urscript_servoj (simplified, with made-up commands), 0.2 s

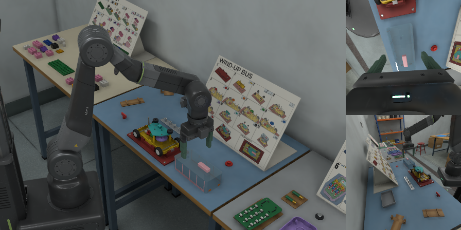R joints -1 26 87 0 67 69, 517 -59 916, 0 0 -100, 93 36 0, 98. Torso joints 337. Base. Camera 130 -1336 1980, 19 80 -57, 97 -23 0
servoj([-0.0145, 0.4494, 1.5214, -0.0011, 1.1662, 1.2123])
rq_move(27)
set_torso([0.337])
set_base([0.000, 0.000, 0.0000])

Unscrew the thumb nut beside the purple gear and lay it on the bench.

servoj([-0.1015, 0.3887, 1.5362, -0.0018, 1.2135, 1.5699])
rq_move(119)
